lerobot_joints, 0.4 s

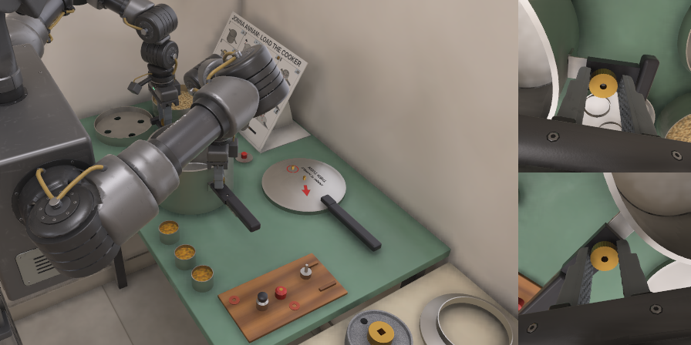R joints 106 -14 -117 87 -60 17 -137, 467 70 141, 0 0 -100, 52 86 0, 26. L joints 108 52 -121 114 -70 3 147, 460 375 138, 0 1 -100, 5 100 1, 30. Torso joints 746. Base. Camera -13 -851 988, 42 66 -62, 85 -52 3
{"right_j1.pos": 105.8, "right_j2.pos": -13.7, "right_j3.pos": -116.9, "right_j4.pos": 86.9, "right_j5.pos": -60.0, "right_j6.pos": 16.7, "right_j7.pos": -137.5, "right_grip.pos": 24, "left_j1.pos": 107.5, "left_j2.pos": 52.0, "left_j3.pos": -121.3, "left_j4.pos": 114.3, "left_j5.pos": -70.3, "left_j6.pos": 2.5, "left_j7.pos": 146.7, "left_grip.pos": 27, "t1.pos": 746.1, "forward.pos": 0.0, "left.pos": 0.0, "turn_left.pos": 0.0}

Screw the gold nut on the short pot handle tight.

{"right_j1.pos": 105.2, "right_j2.pos": -13.8, "right_j3.pos": -117.3, "right_j4.pos": 86.5, "right_j5.pos": -59.8, "right_j6.pos": 16.3, "right_j7.pos": -137.6, "right_grip.pos": 17, "left_j1.pos": 107.4, "left_j2.pos": 52.0, "left_j3.pos": -121.3, "left_j4.pos": 114.2, "left_j5.pos": -70.2, "left_j6.pos": 2.6, "left_j7.pos": 146.7, "left_grip.pos": 18, "t1.pos": 746.1, "forward.pos": -0.1, "left.pos": 0.0, "turn_left.pos": 0.0}
